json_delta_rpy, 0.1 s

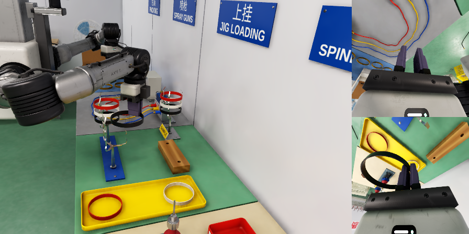R 453 -308 272, 0 0 -100, 50 87 0, 5. L 340 260 289, 0 -1 -100, -77 -64 0, 20. Camera 447 -1135 623, 16 90 -41, 99 -15 6

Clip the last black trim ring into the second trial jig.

{"right": {"position": {"x": -11.1, "y": 17.9, "z": 7.0}, "rotation": {"roll": 0.1, "pitch": 0.1, "yaw": 1.7}, "grip": 0.00}}
